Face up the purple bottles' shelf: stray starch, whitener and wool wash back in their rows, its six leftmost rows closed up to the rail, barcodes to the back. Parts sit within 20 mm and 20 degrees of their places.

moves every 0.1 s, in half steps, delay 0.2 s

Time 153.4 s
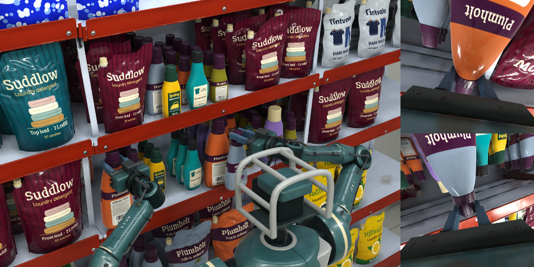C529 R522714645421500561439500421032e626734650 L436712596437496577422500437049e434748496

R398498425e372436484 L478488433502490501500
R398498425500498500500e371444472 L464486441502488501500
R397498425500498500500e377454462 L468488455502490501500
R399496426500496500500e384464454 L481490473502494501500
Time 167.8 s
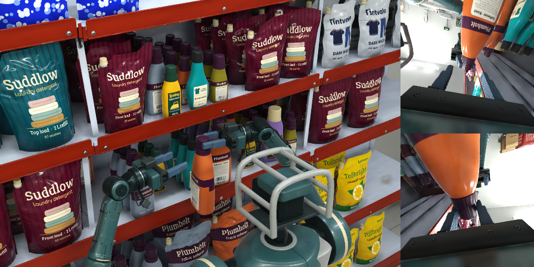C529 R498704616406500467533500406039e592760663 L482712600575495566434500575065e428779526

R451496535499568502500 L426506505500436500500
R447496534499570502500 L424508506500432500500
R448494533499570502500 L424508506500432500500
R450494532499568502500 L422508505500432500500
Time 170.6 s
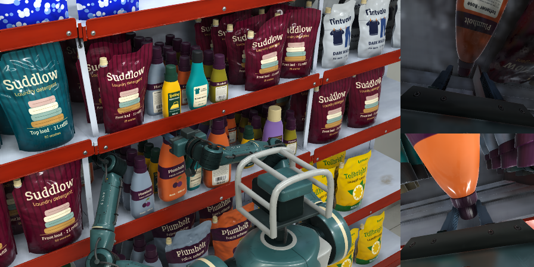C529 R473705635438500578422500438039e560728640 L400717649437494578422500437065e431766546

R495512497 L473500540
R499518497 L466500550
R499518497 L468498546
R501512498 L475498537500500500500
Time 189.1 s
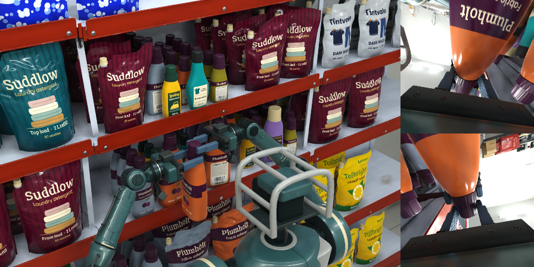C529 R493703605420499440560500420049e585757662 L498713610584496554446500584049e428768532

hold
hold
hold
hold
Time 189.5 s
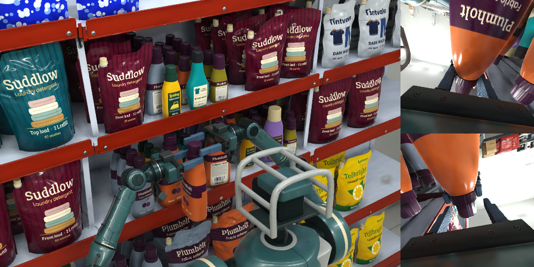C529 R493704605420500440560500420073e585757662 L498713610584496554446500584049e428768532

L501496498
hold
hold
hold
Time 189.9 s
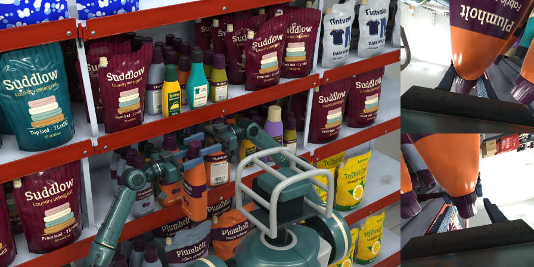C529 R493704605420500440560500420073e585758662 L499713609584495554446500584049e428768532

R515500510 L487494491
R530500524500504500500 L471492482501496498500
R547500542502516501500 L448492469501488498500
R559502558500528500496 L432492462501480498500
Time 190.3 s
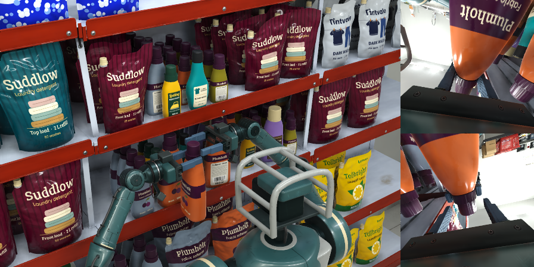C529 R496704608419500441559500419073e588759662 L495712608583495555445500583049e428769529

R559504567500546500500 L418494462500464500500e502492394
R550508567500560500500 L414494469502450501500
R539508558501568498500 L419490478503440499500
R529510555501570498500 L425492486501436498500
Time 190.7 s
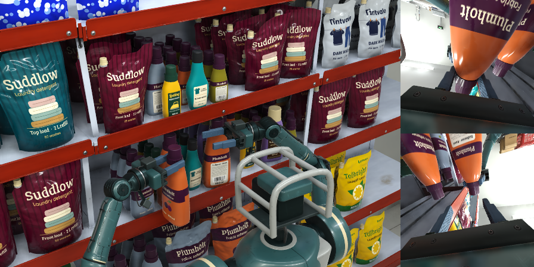C529 R507705621405500469531500405069e611756662 L479712601567495574425500567049e428768509

R525510555500570500500 L431496492501434498500
R525508555499572502500 L434498491501436498500
R526506553499572502500 L436496492499436497500
R527506551499572502500e471442486 L436496492498436499500
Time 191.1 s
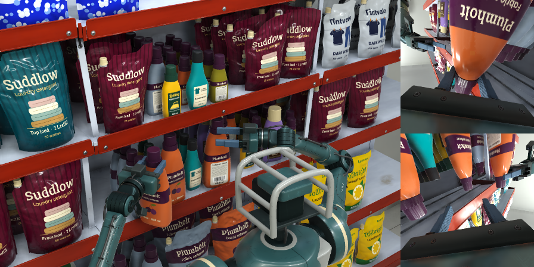C529 R513708633402500520480501402069e621746657 L464712599525495597403500525049e434763490

R525508550498570499500e458438486 L436496492501434498500
R525508546498568499500e447438484 L436496492501434498500
R523508540498560499500e447446484 L436494492501438498500
R521506532500550500500 L441494490503442499500
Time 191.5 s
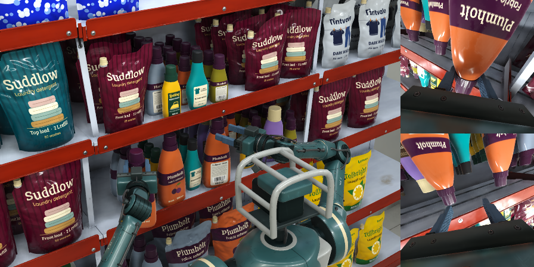C529 R518709644424500566434500424069e614734654 L450711597477496597403499477049e433761492

R513506521500534500500 L452496492503450499500
R507504513498520499500 L464496494500460500500
R503502506498510499500 L475496495500472500500
L486496497503482499500
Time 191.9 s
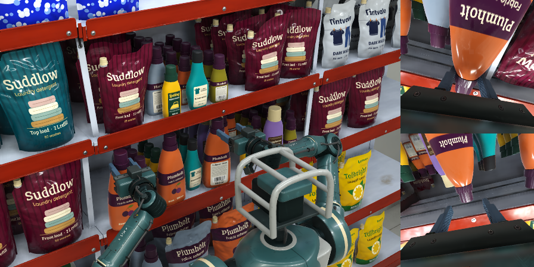C529 R521710649445500583417500445069e607728652 L439711595444495583417500444049e430757503

L494496499
L500496500500498500500
hold
hold
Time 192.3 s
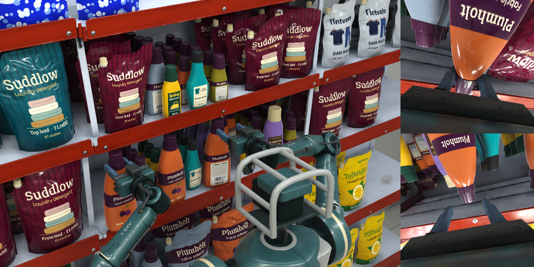C529 R522710649446500584416500446069e606728652 L437711595437495578422501437049e430756506

hold
hold
L502496501501500503500
R502502501
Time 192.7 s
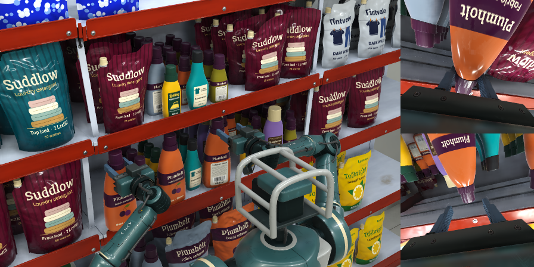C529 R522710649446500584416500446069e606728652 L437711595437495578422501437049e430756506

hold
hold
hold
R498498503 L492496514
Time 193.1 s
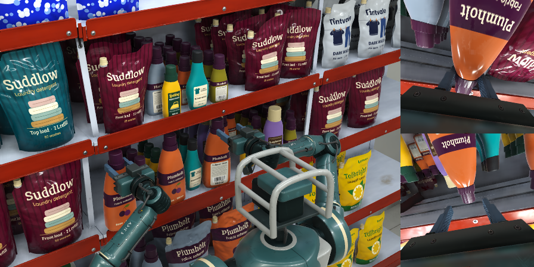C529 R522710649446500584416500446069e606728652 L437711595437495578422500437049e430756506

R492498510 L479498534e496500511
R485500524 L457500565
R478500531 L440498588
R478502536 L431500599
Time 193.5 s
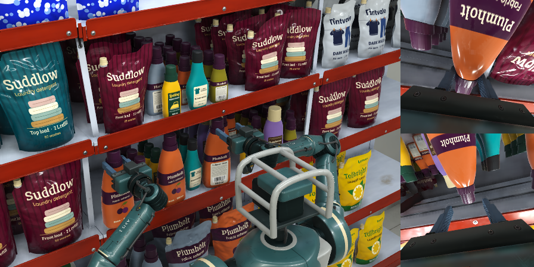C529 R520710652446500584416500446069e606728653 L432711602437494578422500437049e429756509

R479500534 L431500599
R482498529 L440502588e500500555
R484498525e497502501 L449506575
R487498520 L463510555
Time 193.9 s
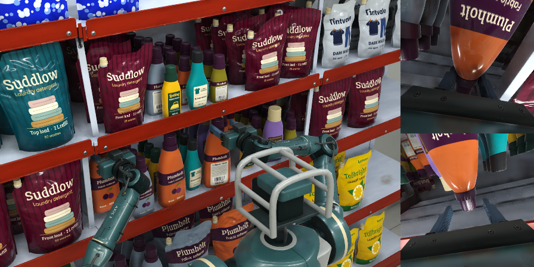C529 R515710659446500584416500446069e604731654 L417713623437495578422500437049e428758523

R492498514 L473518540
R495500509 L487518523
R497500505 L495512509
R499498502 L502502501
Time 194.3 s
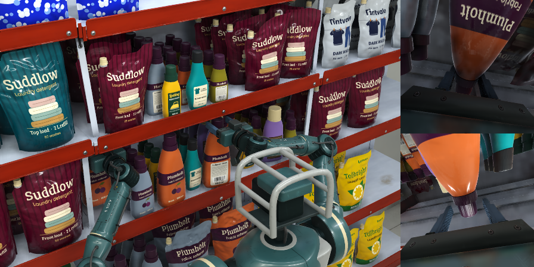C529 R512710663446500584416500446069e604732655 L411717633437495578422500437049e428760528

R500498500500500500460 L501500498501500498515
R501500498500500500460
R503500499500500500460 L501502498500500500500
R500500500500500500460 L499506502
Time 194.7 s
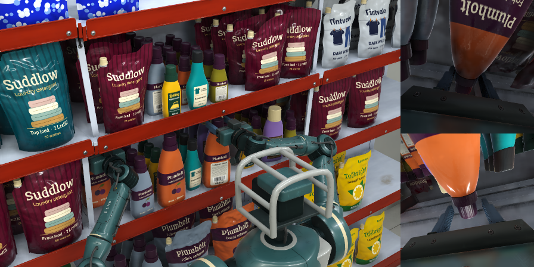C529 R512710663446500584416500446056e603732655 L411717633437494578422501437062e428760528

R500500500500500500460
R500500500500500500460
hold
hold
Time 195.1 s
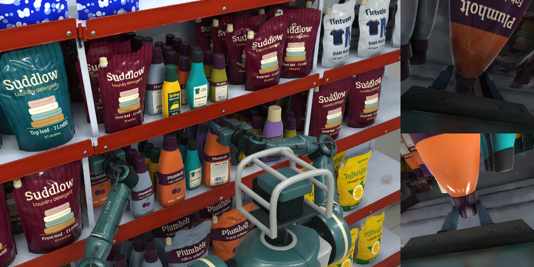C529 R512710663446500584416500446038e604732655 L411717633437494578422500437064e428760528

R503484499 L509500487
R504470497 L521500470
R508462486 L540498444500502500500
R508468477504494502500 L559498423500506500513
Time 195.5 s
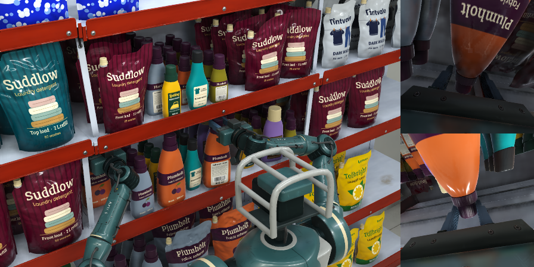C529 R512708663446501584416500446038e603731654 L413718630437495578422500437064e428760526

R501480466504482502500 L574496411500512500500
R491488454502468501500 L585496412500520500500e507498413
R480496437502450501500 L592494425500532500500e513498407
R471494424502438501500 L593494439500544500500
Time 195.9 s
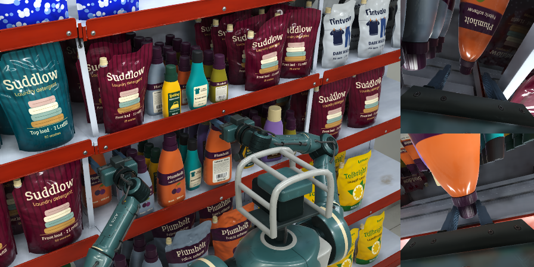C529 R512705656436501577423501436038e606731654 L428717613444494583417500444077e428761511

R467496420502432501500e532538513 L592492462500556500500
R466496417502428501500e525538512 L589492480500564500500
R469496416502428501500e516538513 L584490492500568500500
R469494419501430503500e499534513 L580488496500568500500
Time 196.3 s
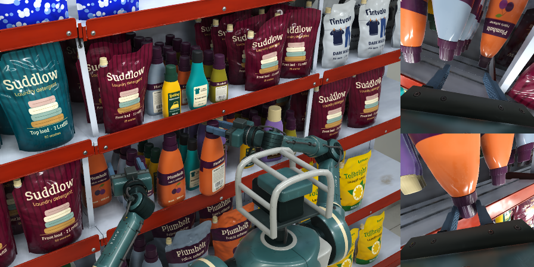C529 R505705639407501538462501407038e612739657 L447716604479495598402500479077e432762494

R469494419501430503500 L577488497503568499500e497512505
R469496416502430501500 L574488498503568499500
R469496419502430501500 L576488499503568499500
R474494424499434502500 L578488495502568501500
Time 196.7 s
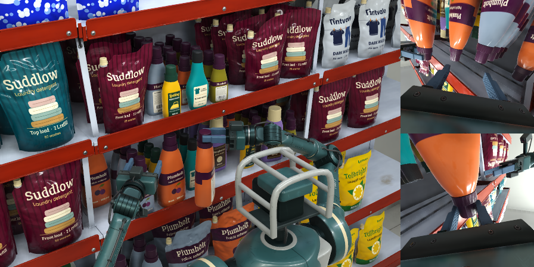C529 R499705622401501487513501401038e609745660 L463715603528496596404500528077e432764494

R479492436498442503500 L576490494500566500500
R483494447498454503500 L569492495500562500500
R488496464501468503500 L560494494502554501500
R495498477499480502500 L549494495502542501500
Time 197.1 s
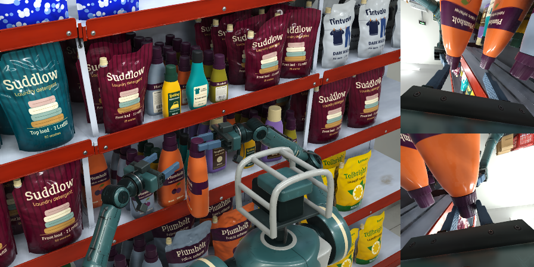C529 R494704608415500447553500415038e591754662 L479713602569495572428501569077e428769512

R498496487499490502500 L534496496500528500500e501514564
L522498498500518500500
hold
L503498499
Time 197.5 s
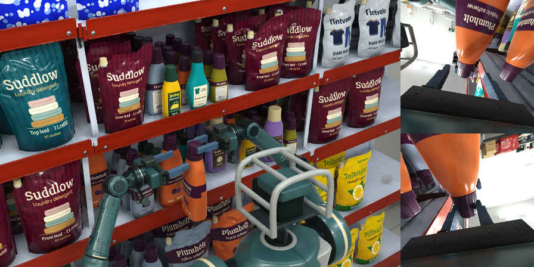C529 R493704605420500439561500420038e586757662 L487712601584495554446500584077e428773525

L501498498500500500500
hold
L502500501
L508500507
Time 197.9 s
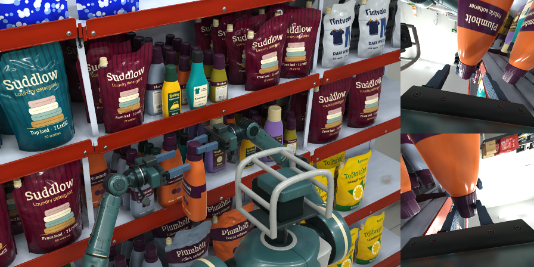C529 R493704605420500440560500420038e586757662 L487712601584495553447500585077e428773526

L518502512500502500500
L531502522
L542502528500502500500
L540500527
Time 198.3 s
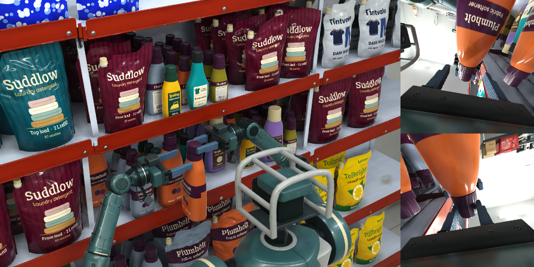C529 R493704605420500440560500420038e586757662 L490712604585495553447500585077e428772529

L534500521
L523500513
L514500508
hold
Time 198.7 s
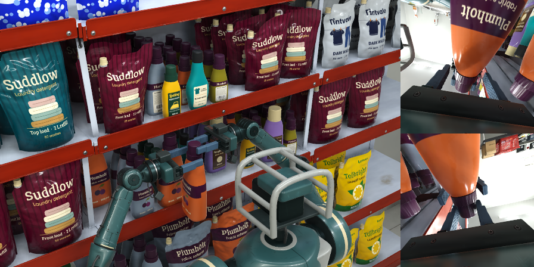C529 R493704605420500440560500420038e586757662 L498712609585495552448500585077e429771535

hold
L501500498500500500460
L501500498500500500460
L500500500500500500460
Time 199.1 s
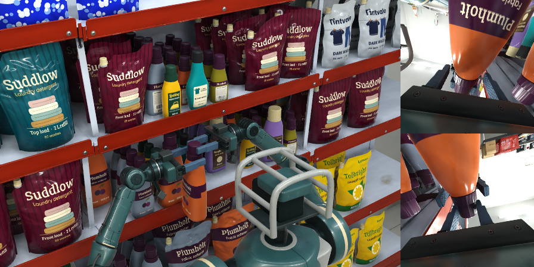C529 R493704605420500440560500420038e586757662 L498712609585495552448500585074e429771536

L500498500500500500460
L500498500500500500460
L500500500500500500490
L500500500501500498490
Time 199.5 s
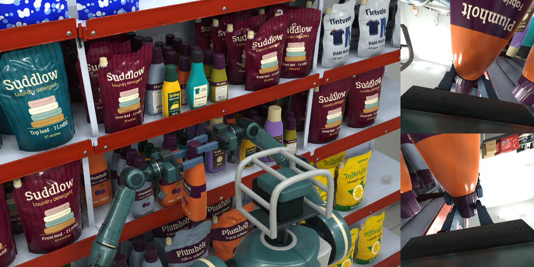C529 R493704605420500440560500420038e586757662 L499712609585495552448500586049e429771536

L500500500501500498490
hold
hold
hold
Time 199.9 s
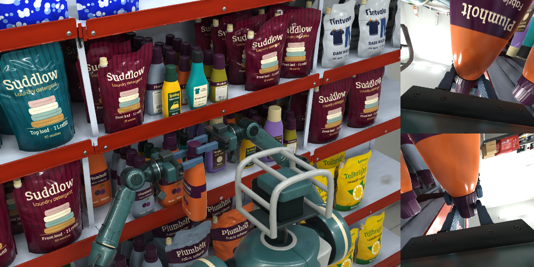C529 R493704605420500440560500420038e586756662 L499712609585494552448500586049e429771536

hold
R501500498499500502535
hold
hold
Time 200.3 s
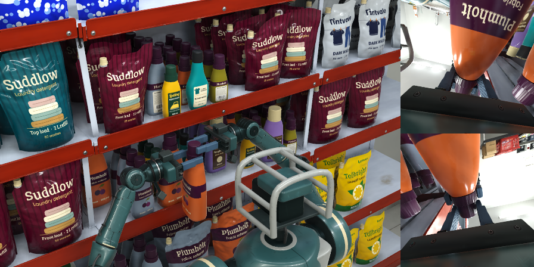C529 R493703605420500440560501420044e586756662 L499713609585495552448500586049e429771536

R500502500
hold
L501494498500500500500
hold
